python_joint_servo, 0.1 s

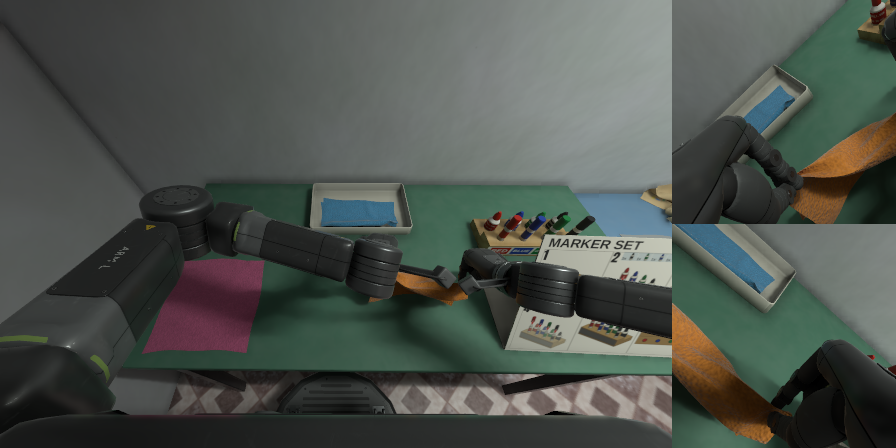R joints 75 80 -113 133 20 -52 81, 335 -300 115, 0 0 -100, 100 2 0, 0, tips 15 34 124, 18 49 125, 6 45 63, -10 43 56, -22 42 51. L joints 70 7 -97 113 30 -89 96, 342 -107 158, 0 -7 -100, -97 23 -1, 0, tips 14 -41 121, 24 -43 123, 6 -53 123, -10 -43 56, -22 -42 51. Torso joints 392. Base. Head 0 52. Camera 66 -3 677, 62 0 -79, 0 -100 0
right.servo_j([1.304, 1.393, -1.965, 2.321, 0.346, -0.911, 1.410])
right.gripper.move(0.000)
right.move_thumb(0.015, 0.034, 0.124)
right.move_index(0.018, 0.049, 0.125)
right.move_middle(0.006, 0.045, 0.063)
right.move_ring(-0.010, 0.043, 0.056)
right.move_little(-0.022, 0.042, 0.051)
left.servo_j([1.224, 0.115, -1.688, 1.973, 0.529, -1.560, 1.672])
left.gripper.move(0.000)
left.move_thumb(0.014, -0.041, 0.121)
left.move_index(0.024, -0.043, 0.123)
left.move_middle(0.006, -0.053, 0.123)
left.move_ring(-0.010, -0.043, 0.056)
left.move_little(-0.022, -0.042, 0.051)
torso.move(0.392)
base.move(0.000, 0.000, 0.000)
head.move(0.001, 0.907)

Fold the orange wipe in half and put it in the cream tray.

right.servo_j([1.345, 1.423, -1.938, 2.349, 0.428, -0.920, 1.337])
right.move_thumb(0.017, 0.054, 0.117)
right.move_index(0.020, 0.029, 0.115)
right.move_little(-0.021, 0.042, 0.051)
left.servo_j([1.230, 0.132, -1.681, 1.992, 0.537, -1.565, 1.668])
left.move_thumb(0.017, -0.056, 0.115)
left.move_index(0.019, -0.035, 0.119)
left.move_middle(0.005, -0.047, 0.120)
left.move_ring(-0.010, -0.042, 0.056)
left.move_little(-0.021, -0.041, 0.051)
